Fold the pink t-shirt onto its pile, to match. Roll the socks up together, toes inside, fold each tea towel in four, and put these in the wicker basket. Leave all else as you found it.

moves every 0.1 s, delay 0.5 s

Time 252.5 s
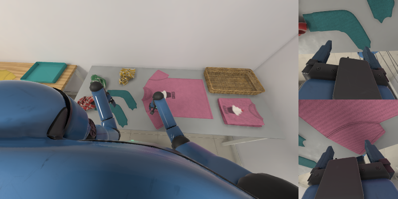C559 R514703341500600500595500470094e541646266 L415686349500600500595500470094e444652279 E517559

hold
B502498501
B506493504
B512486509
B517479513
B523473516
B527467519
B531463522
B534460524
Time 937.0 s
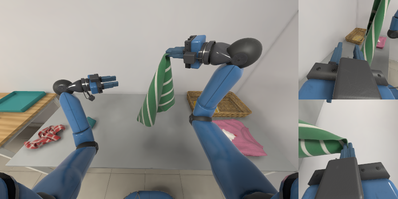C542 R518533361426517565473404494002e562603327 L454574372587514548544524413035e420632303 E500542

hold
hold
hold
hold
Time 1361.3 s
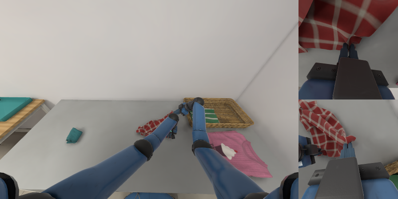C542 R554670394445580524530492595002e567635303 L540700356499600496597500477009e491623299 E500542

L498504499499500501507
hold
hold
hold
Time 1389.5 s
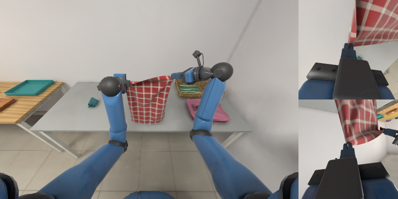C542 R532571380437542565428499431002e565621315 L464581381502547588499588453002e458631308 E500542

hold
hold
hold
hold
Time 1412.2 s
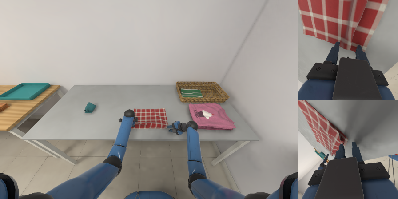C542 R541694371446575539542564436024e558655270 L463696387500594534499534406050e451647288 E500542

R502500499
R501500499
hold
hold
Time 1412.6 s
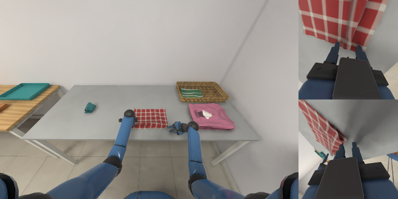C542 R543694370446575539542564436024e558655269 L463696387500594534499534406050e451647288 E500542

hold
L500499501499500500500
L500498502498500500500
L500497503497500500500
L500497504496499500500
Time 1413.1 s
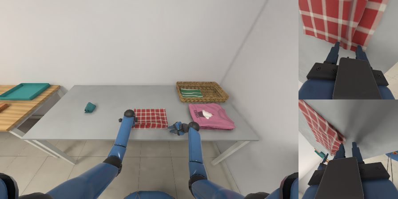C542 R544694370446575539542564436024e558655269 L463696387500594534499534406050e451647288 E500542

L501497507494499499500
L501497508493500499500
L500498509494500500500
L500500509495500500500
L500500509495500500500
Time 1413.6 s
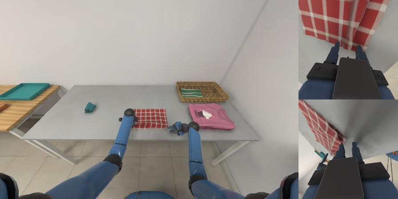C542 R543694370446575539542564436024e558655269 L463695388500595531499531405050e452645292 E500542

L499500508496500500500
L499499507496500500500
L500500506497500500500
L500500505498500500500
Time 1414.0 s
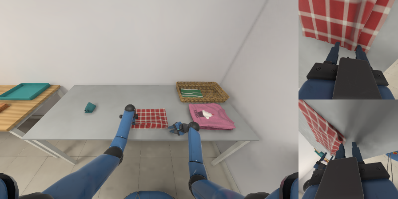C542 R543694370446575539542564436024e558655269 L464694392500598521500521402050e452638301 E500542

L500500503
L500499501499500500500
hold
hold
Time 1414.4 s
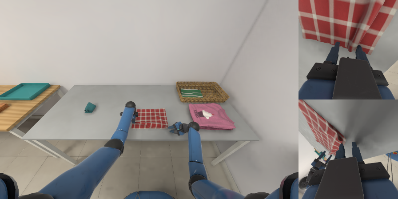C542 R543694370446575539542564436024e558655269 L464694395500599516500516401050e453632308 E500542

L500500500
R500499500
R501495499 L500496496
R503491499 L500492492
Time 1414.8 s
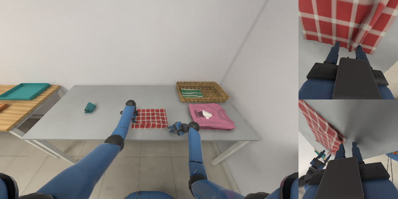C542 R543694370446575539542564436024e558655269 L464694397500599513500513401050e453630310 E500542

R504485498 L499487487501499500500
R503479499 L497482484502498500500
R501475503 L494479485504495499500
R499474508 L492478488507492498500
R498478511 L490482492507491498500
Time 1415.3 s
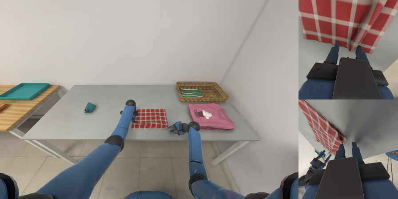C542 R544692369446575539542564436024e558655269 L464692394500599514500514401050e453632308 E500542

R497484512500500500500 L490486495506492498500
R497489512 L492490498504495499500
R497493509 L494494500503497499500
R499496504 L496498500
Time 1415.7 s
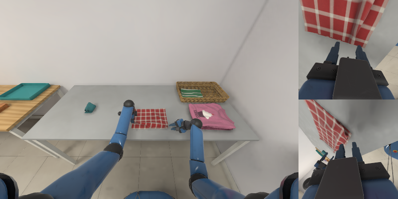C542 R545682371446575539542564436024e559654272 L461684389500598521507520402050e451640299 E500542

L499499500501499500500
L500499500
hold
hold
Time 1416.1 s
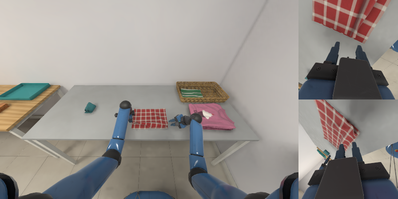C542 R544677376446575539542564436024e559652277 L458679388500596527516527405050e450643295 E500542

B502498502
B506495505
B511491509
B515487512
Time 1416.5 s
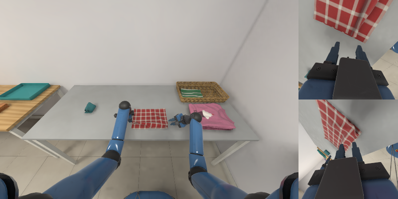C542 R544677376446575539542564436024e559652277 L457679388500596528517528406050e449643294 E500542

B519484516
B523481519
B526479522
B528477524
B531475526
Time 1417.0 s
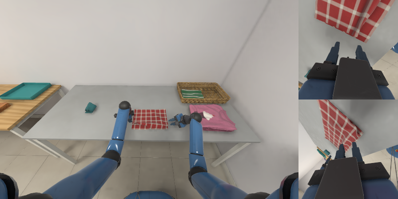C542 R544676376446575539542564436024e560652278 L458679388500596528517528406050e450643295 E500542

B533473527
B534471528
B535471529
B536471530
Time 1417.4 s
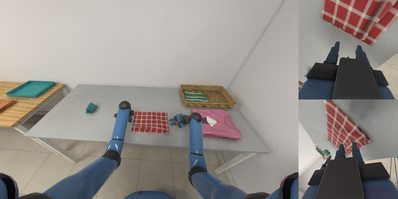C542 R544677376446575539542564436024e559652277 L457679388500596528517528406050e450643294 E500542

B535472529
B534473528
B532474527
B530475526
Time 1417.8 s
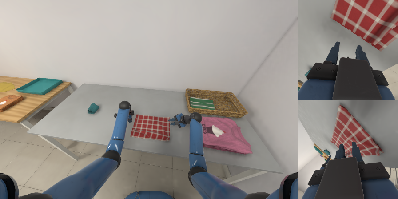C542 R544677376446575539542564436024e560652280 L457679388500596528517528405050e450643296 E500542

B527477523
B524479520
B521482518
B518486515
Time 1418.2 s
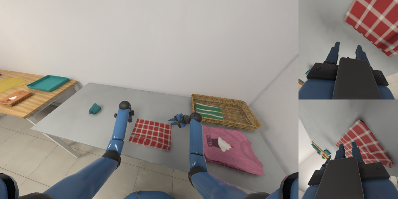C542 R544677376446575539542564436024e560652279 L457679388500596528517528405050e450643295 E500542

B513490511
B509493507
B504496504
L500498498500500500500
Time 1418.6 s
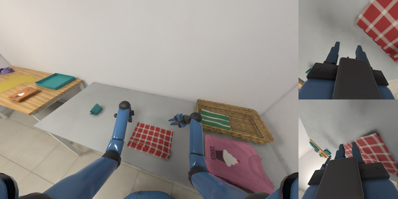C542 R543677376446575539542564436024e560652278 L457679388500596528517528405050e450643295 E500542

hold
hold
hold
hold
